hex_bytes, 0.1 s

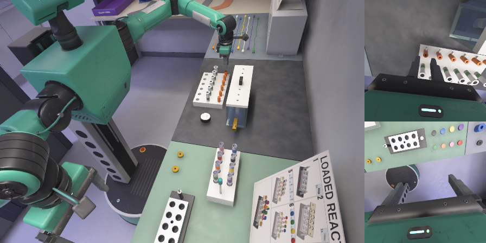R -268 427 149, 0 100 0, -28 0 -96, 110. L 138 646 963, 0 100 0, -29 0 -96, 26. Base. Camera 748, -11 74 67, 99 15 0

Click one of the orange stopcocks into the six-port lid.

800800800800800800000802801878800800800C49800800800
